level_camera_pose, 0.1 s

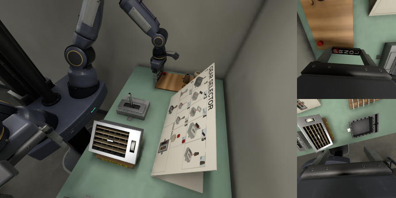R -242 308 80, 0 100 0, -45 0 -89, 110. L 48 513 631, 0 100 0, -43 0 -90, 89. Base. Camera 592, -2 75 66, 100 2 0
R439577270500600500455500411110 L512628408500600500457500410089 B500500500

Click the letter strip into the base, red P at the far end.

L508626403500600500441500419079
